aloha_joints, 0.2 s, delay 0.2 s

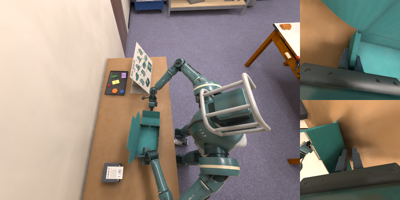R joints 70 63 -104 100 -48 38 5, 410 -186 40, 5 74 -67, -4 -67 -74, 14. L joints 59 45 -86 112 -142 72 71, 464 161 28, 43 -2 -90, -5 -100 0, 9. Torso joints 465. Base. Camera 359 248 1135, 6 -46 -88, -100 -7 -3
[1.022, 0.779, -1.502, 1.947, -2.472, 1.260, 1.242, 0.08, 1.213, 1.104, -1.808, 1.739, -0.845, 0.658, 0.088, 0.12, 0.465, 0.000, 0.000, 0.000]

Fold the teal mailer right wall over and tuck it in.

[0.990, 0.781, -1.517, 1.944, -2.567, 1.220, 1.285, 0.00, 1.177, 1.091, -1.740, 1.761, -0.748, 0.654, 0.038, 0.50, 0.464, 0.000, 0.000, 0.000]
